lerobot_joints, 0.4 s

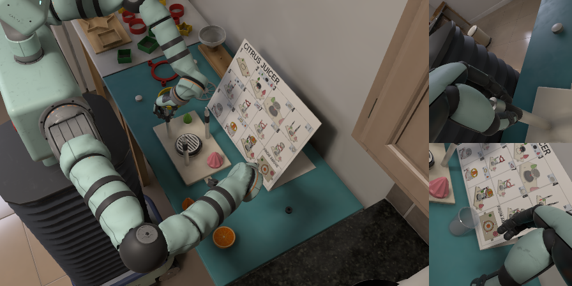R joints 4 93 -18 110 117 -46 -18, 392 -398 992, 0 1 -100, 76 65 0, 65, tips 12 0 104, 17 78 106, 4 78 105. L joints 107 4 -120 77 -64 90 2, 323 -16 933, 0 -1 -100, 79 -61 0, 9, tips 13 -28 104, 19 -50 105, 3 -51 104. Torso joints 331. Base. Camera 33 -878 1999, 28 52 -81, 88 -48 -1
{"right_j1.pos": 4.1, "right_j2.pos": 92.6, "right_j3.pos": -18.2, "right_j4.pos": 110.0, "right_j5.pos": 117.0, "right_j6.pos": -45.6, "right_j7.pos": -18.1, "right_grip.pos": 81, "right_thumb_x.pos": 12.5, "right_thumb_y.pos": 0.1, "right_thumb_z.pos": 104.2, "right_index_x.pos": 17.3, "right_index_y.pos": 78.0, "right_index_z.pos": 105.5, "right_middle_x.pos": 3.7, "right_middle_y.pos": 78.2, "right_middle_z.pos": 105.1, "left_j1.pos": 107.5, "left_j2.pos": 4.0, "left_j3.pos": -120.1, "left_j4.pos": 77.3, "left_j5.pos": -64.4, "left_j6.pos": 90.1, "left_j7.pos": 1.8, "left_grip.pos": 12, "left_thumb_x.pos": 12.9, "left_thumb_y.pos": -28.5, "left_thumb_z.pos": 104.1, "left_index_x.pos": 18.8, "left_index_y.pos": -50.2, "left_index_z.pos": 104.7, "left_middle_x.pos": 3.4, "left_middle_y.pos": -50.7, "left_middle_z.pos": 104.1, "t1.pos": 330.9, "forward.pos": 0.0, "left.pos": 0.0, "turn_left.pos": 0.0}

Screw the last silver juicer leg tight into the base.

{"right_j1.pos": 4.1, "right_j2.pos": 92.5, "right_j3.pos": -18.3, "right_j4.pos": 109.9, "right_j5.pos": 117.0, "right_j6.pos": -45.6, "right_j7.pos": -18.1, "right_grip.pos": 81, "right_thumb_x.pos": 12.6, "right_thumb_y.pos": -0.2, "right_thumb_z.pos": 104.1, "right_index_x.pos": 17.3, "right_index_y.pos": 78.0, "right_index_z.pos": 105.6, "right_middle_x.pos": 3.9, "right_middle_y.pos": 78.9, "right_middle_z.pos": 105.8, "left_j1.pos": 102.0, "left_j2.pos": 14.3, "left_j3.pos": -116.6, "left_j4.pos": 81.8, "left_j5.pos": -53.2, "left_j6.pos": 76.7, "left_j7.pos": 30.7, "left_grip.pos": 19, "left_thumb_x.pos": 13.0, "left_thumb_y.pos": -26.5, "left_thumb_z.pos": 104.2, "left_index_x.pos": 18.9, "left_index_y.pos": -52.7, "left_index_z.pos": 104.9, "left_middle_x.pos": 3.5, "left_middle_y.pos": -53.6, "left_middle_z.pos": 104.1, "t1.pos": 331.0, "forward.pos": 0.0, "left.pos": -0.1, "turn_left.pos": 0.0}
